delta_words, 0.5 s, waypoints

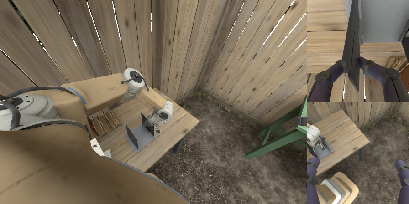R 341 157 101, -9 73 68, 100 8 5, 126, tips 0 -74 146, 0 74 147. L -46 635 408, -29 85 44, -80 4 -60, 0, tips 0 4 145, 0 -9 146. Base. Head 36 46. Camera 771, 0 72 69, 100 0 0

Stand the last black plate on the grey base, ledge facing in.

R right 0 L left 2 away 1t500477486i500534477 B500500500
